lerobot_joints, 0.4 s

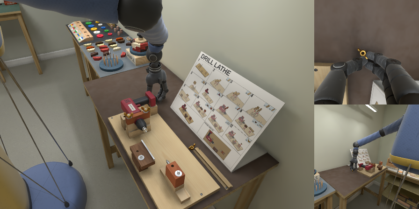R joints 80 41 -114 93 -57 -13 143, 757 -286 22, 7 0 -100, 100 -4 7, 0, tips 0 -9 175, 15 8 178, -15 6 177. Torso joints 939. Base. Camera 244 -1098 749, 41 66 -63, 85 -53 0
{"j1.pos": 79.6, "j2.pos": 40.9, "j3.pos": -113.5, "j4.pos": 92.5, "j5.pos": -57.4, "j6.pos": -12.8, "j7.pos": 142.5, "grip.pos": 0, "thumb_x.pos": 0.0, "thumb_y.pos": -8.8, "thumb_z.pos": 175.4, "index_x.pos": 15.2, "index_y.pos": 7.5, "index_z.pos": 178.0, "middle_x.pos": -15.2, "middle_y.pos": 5.8, "middle_z.pos": 176.7, "t1.pos": 938.9, "forward.pos": 0.0, "left.pos": 0.0, "turn_left.pos": 0.0}

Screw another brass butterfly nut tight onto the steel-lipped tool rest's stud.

{"j1.pos": 80.1, "j2.pos": 41.3, "j3.pos": -113.2, "j4.pos": 93.4, "j5.pos": -58.1, "j6.pos": -12.8, "j7.pos": 143.0, "grip.pos": 0, "thumb_x.pos": 0.0, "thumb_y.pos": -3.3, "thumb_z.pos": 173.3, "index_x.pos": 15.2, "index_y.pos": 2.2, "index_z.pos": 175.8, "middle_x.pos": -15.2, "middle_y.pos": 4.2, "middle_z.pos": 176.2, "t1.pos": 939.0, "forward.pos": 0.0, "left.pos": 0.0, "turn_left.pos": 0.0}
